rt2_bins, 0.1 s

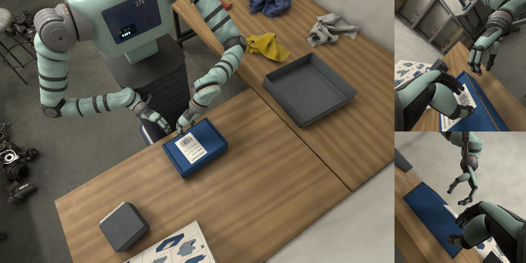R 342 -87 908, 64 19 -75, 72 21 67, 25, tips 12 21 104, 18 58 105, 4 58 105. L 408 -20 959, -1 0 -100, -14 99 0, 36, tips 13 -15 105, 18 -63 105, 4 -64 106. Base. Camera 791 -159 1710, -41 19 -89, 53 84 -6

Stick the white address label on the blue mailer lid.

0 128 121 130 128 128 128 155 128 127 128 128 129 128 128 128 128 127 137 132 128 128 128 123 128 128 128 128 128 128 128 127 128 128 128 128
